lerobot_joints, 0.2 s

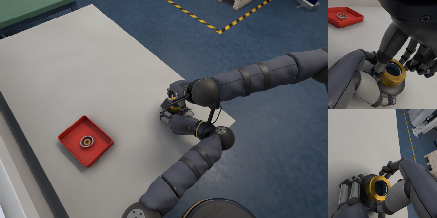R joints 100 22 -106 90 62 -75 89, 624 -69 909, 0 0 -100, 97 -23 0, 64, tips 15 8 125, 24 87 126, 6 87 125, -10 42 58, -22 42 53. L joints 69 5 -90 91 7 -97 162, 615 -65 872, 70 -41 -59, -50 -87 0, 78, tips 15 -1 124, 24 -95 125, 7 -94 126, -10 -43 56, -22 -42 51. Torso joints 612. Camera 376 189 1458, 40 -32 -86, -59 -81 3
{"right_j1.pos": 100.3, "right_j2.pos": 21.8, "right_j3.pos": -105.6, "right_j4.pos": 90.5, "right_j5.pos": 61.7, "right_j6.pos": -74.6, "right_j7.pos": 88.7, "right_grip.pos": 67, "right_thumb_x.pos": 15.3, "right_thumb_y.pos": 7.8, "right_thumb_z.pos": 124.7, "right_index_x.pos": 23.9, "right_index_y.pos": 87.0, "right_index_z.pos": 125.8, "right_middle_x.pos": 6.2, "right_middle_y.pos": 86.9, "right_middle_z.pos": 125.2, "right_ring_x.pos": -9.8, "right_ring_y.pos": 42.4, "right_ring_z.pos": 58.4, "right_little_x.pos": -22.2, "right_little_y.pos": 41.6, "right_little_z.pos": 53.1, "left_j1.pos": 68.5, "left_j2.pos": 5.4, "left_j3.pos": -90.0, "left_j4.pos": 90.7, "left_j5.pos": 7.2, "left_j6.pos": -96.7, "left_j7.pos": 161.9, "left_grip.pos": 81, "left_thumb_x.pos": 15.0, "left_thumb_y.pos": -1.2, "left_thumb_z.pos": 124.4, "left_index_x.pos": 24.2, "left_index_y.pos": -94.7, "left_index_z.pos": 125.1, "left_middle_x.pos": 6.7, "left_middle_y.pos": -93.8, "left_middle_z.pos": 125.6, "left_ring_x.pos": -10.1, "left_ring_y.pos": -42.5, "left_ring_z.pos": 55.8, "left_little_x.pos": -21.9, "left_little_y.pos": -41.7, "left_little_z.pos": 51.0, "t1.pos": 612.0}

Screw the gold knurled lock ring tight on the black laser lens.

{"right_j1.pos": 99.9, "right_j2.pos": 28.9, "right_j3.pos": -105.3, "right_j4.pos": 92.5, "right_j5.pos": 66.1, "right_j6.pos": -57.1, "right_j7.pos": 60.3, "right_grip.pos": 63, "right_thumb_x.pos": 15.3, "right_thumb_y.pos": 11.8, "right_thumb_z.pos": 124.7, "right_index_x.pos": 23.9, "right_index_y.pos": 84.0, "right_index_z.pos": 125.8, "right_middle_x.pos": 6.2, "right_middle_y.pos": 81.9, "right_middle_z.pos": 125.2, "right_ring_x.pos": -9.8, "right_ring_y.pos": 40.4, "right_ring_z.pos": 66.3, "right_little_x.pos": -21.2, "right_little_y.pos": 38.6, "right_little_z.pos": 60.1, "left_j1.pos": 68.5, "left_j2.pos": 5.3, "left_j3.pos": -90.1, "left_j4.pos": 90.5, "left_j5.pos": 7.1, "left_j6.pos": -96.7, "left_j7.pos": 161.9, "left_grip.pos": 66, "left_thumb_x.pos": 16.1, "left_thumb_y.pos": -47.4, "left_thumb_z.pos": 116.5, "left_index_x.pos": 23.1, "left_index_y.pos": -69.8, "left_index_z.pos": 124.2, "left_middle_x.pos": 5.2, "left_middle_y.pos": -71.9, "left_middle_z.pos": 123.1, "left_ring_x.pos": -10.6, "left_ring_y.pos": -42.1, "left_ring_z.pos": 56.3, "left_little_x.pos": -21.4, "left_little_y.pos": -41.3, "left_little_z.pos": 51.3, "t1.pos": 611.8}
